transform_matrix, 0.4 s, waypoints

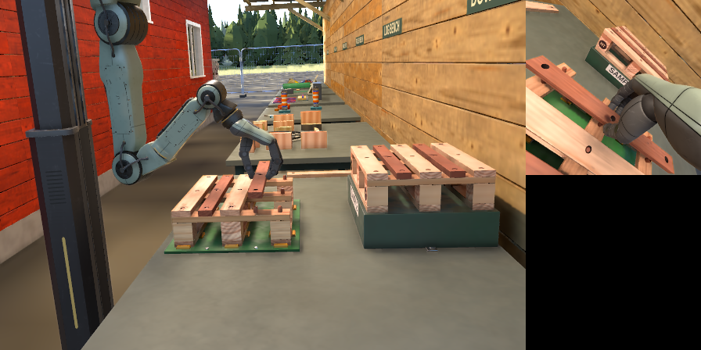R 442 -108 154, 0 -1 -100, 99 -11 0, 30, tips 19 31 148, 28 80 150, 5 79 149, -16 78 146. Base. Camera 300 -1465 459, 11 97 -22, 99 -12 -5
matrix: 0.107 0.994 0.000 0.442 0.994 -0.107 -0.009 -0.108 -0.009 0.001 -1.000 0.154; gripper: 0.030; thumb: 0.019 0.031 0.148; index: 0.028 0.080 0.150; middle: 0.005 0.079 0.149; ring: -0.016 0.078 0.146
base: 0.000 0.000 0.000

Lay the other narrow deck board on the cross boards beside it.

matrix: 0.098 0.995 0.003 0.442 0.995 -0.098 -0.003 -0.104 -0.002 0.004 -1.000 0.140; gripper: 0.015; thumb: 0.022 0.065 0.136; index: 0.027 0.060 0.144; middle: 0.005 0.071 0.146; ring: -0.016 0.072 0.144
